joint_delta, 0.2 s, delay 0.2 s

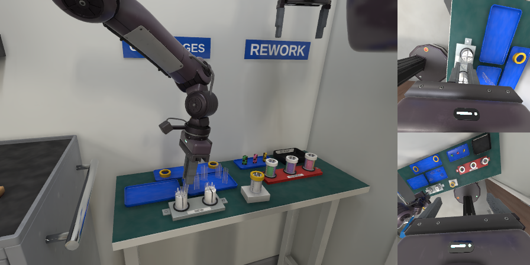R joints 153 -5 -137 100 -25 54 -160, 443 30 496, 0 0 -100, 0 -100 0, 110. L joints 45 69 -86 108 -65 -32 51, 311 350 113, -4 16 -99, 96 29 1, 17. Torso joints 925. Base. Camera -216 367 439, 94 -8 -34, -8 -100 2

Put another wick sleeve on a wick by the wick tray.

L487527501498554534453497 B500500500
